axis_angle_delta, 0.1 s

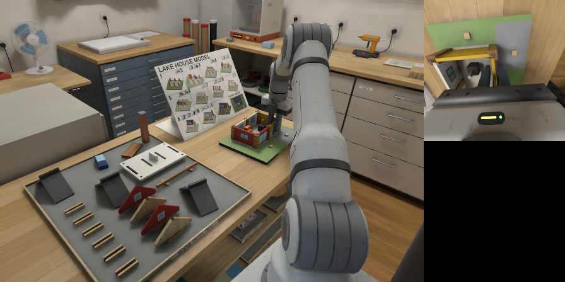R 516 -499 47, 0 0 -100, -99 -15 0, 17. Base. Camera -56 345 585, 63 -57 -52, -67 -74 1

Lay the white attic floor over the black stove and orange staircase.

position: -0.1 0.0 1.6
